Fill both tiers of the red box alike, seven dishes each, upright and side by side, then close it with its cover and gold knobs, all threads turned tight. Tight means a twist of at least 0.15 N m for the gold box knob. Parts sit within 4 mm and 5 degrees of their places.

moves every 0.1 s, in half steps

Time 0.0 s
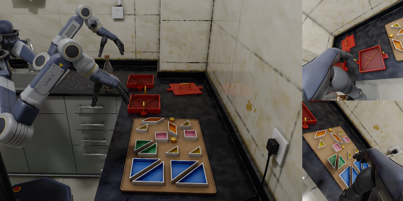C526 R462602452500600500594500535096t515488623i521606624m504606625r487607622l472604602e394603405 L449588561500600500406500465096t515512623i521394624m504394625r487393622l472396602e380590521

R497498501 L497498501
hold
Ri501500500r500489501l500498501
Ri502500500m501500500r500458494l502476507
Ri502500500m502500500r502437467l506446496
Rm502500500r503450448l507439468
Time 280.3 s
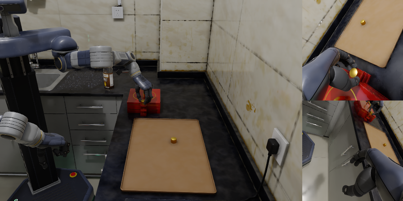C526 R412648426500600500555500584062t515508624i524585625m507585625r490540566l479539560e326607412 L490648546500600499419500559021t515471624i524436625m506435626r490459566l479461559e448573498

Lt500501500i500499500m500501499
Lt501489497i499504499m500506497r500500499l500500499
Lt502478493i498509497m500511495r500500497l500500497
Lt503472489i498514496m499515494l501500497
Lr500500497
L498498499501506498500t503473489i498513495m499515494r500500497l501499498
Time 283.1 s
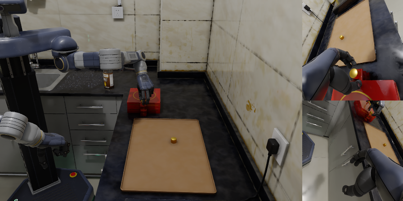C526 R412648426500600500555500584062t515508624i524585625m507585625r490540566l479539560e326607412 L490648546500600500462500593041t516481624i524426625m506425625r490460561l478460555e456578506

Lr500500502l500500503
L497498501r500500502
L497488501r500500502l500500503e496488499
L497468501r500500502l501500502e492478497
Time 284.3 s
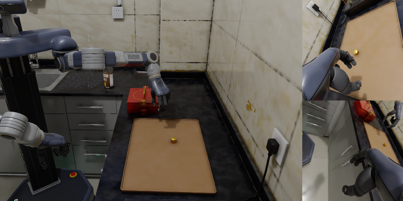C526 R412647426500600500555500584062t515508624i524585625m507585625r490540566l479539560e326607412 L510640509500600500449500586042t515482624i524425625m506425625r490460566l479461560e441573492

L556502397500488500500e482518479
L558510397500488500500e489528483
L554526404499488497500e498536489
L544548420499488497500e503544492
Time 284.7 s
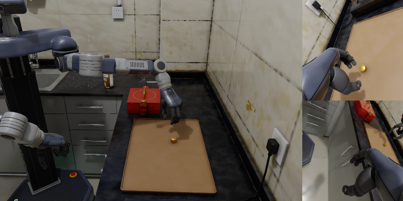C526 R412648426500600500555500584062t515508624i524585625m507585625r490540566l479539560e326607412 L522644487499600500442499581042t515482624i524425625m506425625r490460566l479461560e439579488

L531556445499490497500e506544496
L515554474499492497500e505536498
L504538493e503524499
L499516502e504512501
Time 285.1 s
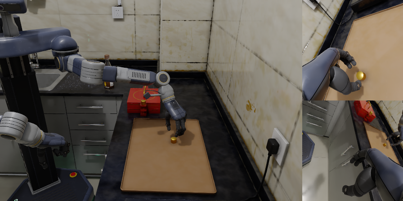C526 R412648426500600500555500584062t515508624i524585625m507585625r490540566l479539560e326607412 L525654481500600500438500579042t515482624i524425625m506425625r490460566l479461560e439586488

Le501500503
hold
hold
hold
hold
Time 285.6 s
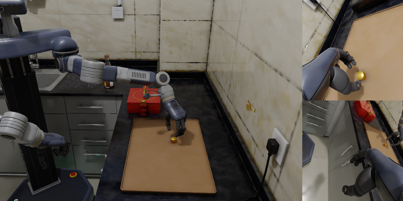C526 R412647426500600500555500584062t515508624i524585625m507585625r490540566l479539560e326608412 L526654481500600500438500579042t515482624i524425625m506425625r490460566l479461560e439585488

hold
L497500503
hold
L499500502
hold
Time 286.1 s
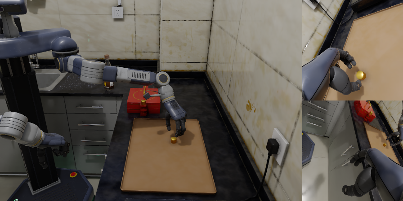C526 R412648426500600500555500584062t515508624i524585625m507585625r490540566l479539560e326608412 L526655482500600500438500579042t515482624i524425625m506425625r490460566l479461560e440586488

hold
L497514501
L500532500500498500500
L500538500
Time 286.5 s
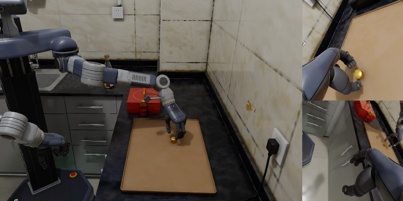C526 R412648426500600500555500584062t515508624i524585625m507585625r490540566l479539560e326608412 L526659482500600500438500578042t515482624i524425625m506425625r490460566l479461560e440588488

L497532501
L497524501
L497516501
L497508501
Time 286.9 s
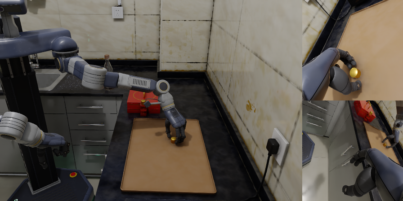C526 R412648426500600500555500584062t515508624i524585625m507585625r490540566l479539560e326608412 L526664482500600500438500578042t515482624i524425625m506425625r490460566l479461560e441591488

hold
hold
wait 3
L500496500
hold
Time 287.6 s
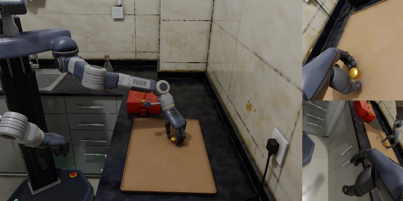C526 R412648426500600500555500584062t515508624i524585625m507585625r490540566l479539560e326608412 L526664482500600500438500578042t515482624i524425625m506425625r490460566l479461560e441592488

hold
L497498501
hold
Lt500496500i500503500m500504500
Li500504500m500505500
Lt500496500m500505500
Lt500496500i500504500m500505500
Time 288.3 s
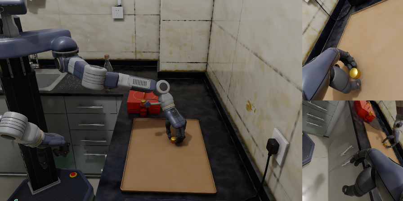C526 R412648426500600500555500584062t515508624i524585625m507585625r490540566l479539560e326608412 L526664482500600500438500578033t515478624i524429625m506430625r490460566l479461560e441592488

Li500504500m500505500
Lt500497500m500505500
Lt499497500i500503500m500505500
Lt499496500i500503500m500505500
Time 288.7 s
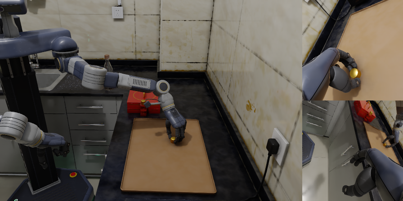C526 R412648426500600500555500584062t515508624i524585625m507585625r490540566l479539560e326608412 L526664482500600500438500578024t515474624i524433625m506437625r490460566l479461560e441592488

Lt500496500i500503500m500505500
Lt500496500i500503500m500505499
Lt500501500i500504500m500500499
hold
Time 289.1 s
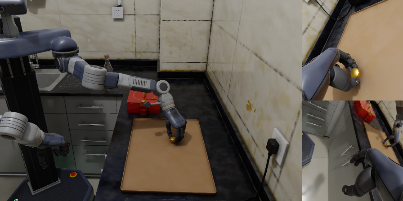C526 R412648426500600500555500584062t515508624i524585625m507585625r490540566l479539560e326608412 L526664482500600500438500578020t515473625i524437625m506439625r490460566l479461560e441592488

Lt500498499i499499500m500501499
Lt501491498i499500499m500504499r500500499l500500499
Lt501486497i499503499m500506498r500500497l500500497
Lt501486497i499506499m500507498
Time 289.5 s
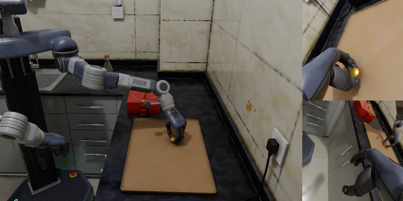C526 R412648426500600500555500584062t515508624i524585625m507585625r490540566l479539560e326608412 L526664482500600500438500578017t515470624i524436625m506440625r490460564l479460558e441592488

Lt501488497r500500497l501500497
Li499506498r500500497l501499498
L497494501m499507497r500500497l501499498
L497476501r500500497l500500498
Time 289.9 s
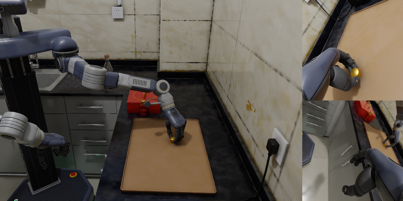C526 R412648426500600500555500584062t515508624i524585625m507585625r490540566l479539560e326608412 L526664482500600500438500578017t515470624i523437625m506440625r490460560l479460555e441591488

L498454506500496500500e498472499
L500438525500476500500t500489497r500499497l500500498
L503436547500452500500
L505450573500436500500
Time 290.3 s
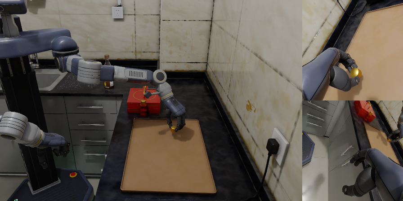C526 R412648426500600500555500584062t515508624i524585625m507585625r490540566l479539560e326608412 L527651489500600500420500560017t515470624i523437625m506440625r491459558l479460553e437585486

L505468590500428500500r499499499l500499498e479492487
L507480597500428500500e486498491
L506486599502428501500e495504496
L501490602502428501500r500499499
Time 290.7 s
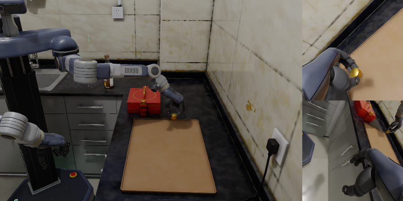C526 R412648426500600500555500584062t515508624i524585625m507585625r490540566l479539560e326607412 L528647510500600500400500510017t515470624i523437625m506440625r490458557l478459551e434584484

L499488601500426500500
L493488601500426500500
L489490600502428501500e509532503
Re500496500 L485490599502428501500e516530510
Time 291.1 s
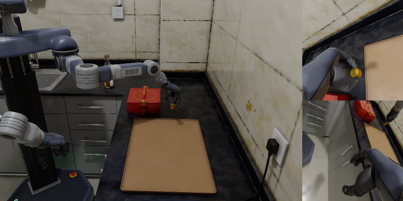C526 R412647426500600500555500584062t515508624i524585625m507585625r490540566l479539560e326607412 L527645532500600500410500456017t515470624i523437625m506440625r490458556l478459551e435589484

L481490599500428500500e523534514
L473492599500426500500e524536517
L468490595500426500500e530530523
L462490593500428500500e531526525
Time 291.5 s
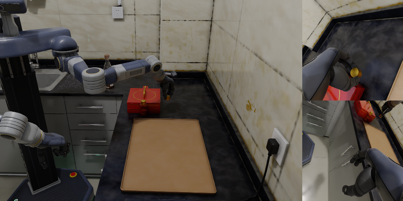C526 R412648426500600500555500584062t515508624i524585625m507585625r490540566l479539560e326607412 L521643553500600499447500415017t515470624i523437625m506440625r490458556l478459551e440595488

L458490591502428501500e536522531
L453488590502426501500e540514537
L447488588500426500500e540508539
L442490584500428500500e540510543
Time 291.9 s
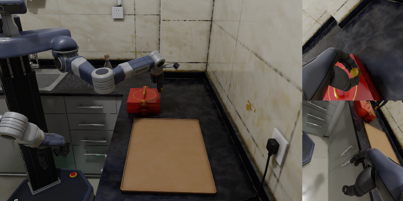C526 R412648426500600500555500584062t515508624i524585625m507585625r490540566l479539560e326607412 L511641573500600500500500400017t515470624i523437625m506440625r490458556l478459551e448598495

L441490581500428500500e544504551
L439490581500428500500e546500558
L438490578500428500500t499489497i500505499r500499500l500499500e541498558
L437490574500432500500e540492562
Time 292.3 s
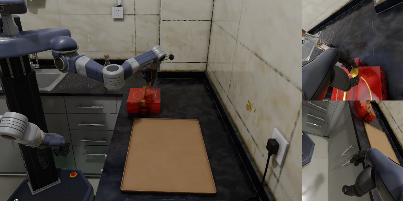C526 R412648426500600500555500584062t515508624i524585625m507585625r490540566l479539560e326607412 L498639590500600500552500415017t515470624i524437625m506440625r490457556l478458551e458599507

L441490567500438500500
L454492550500452500500
L468496533500468500500
L482498515500484500500
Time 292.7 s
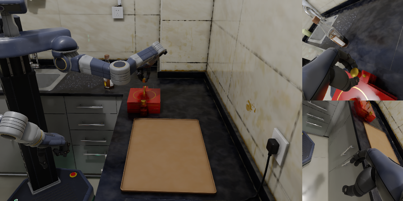C526 R412647426500600500555500584062t515508624i524585625m507585625r490540566l479539560e326607412 L489638600500600501576500436017t514470624i524437625m506440625r490457556l478458551e464598518

L494498504
hold
hold
L503506499
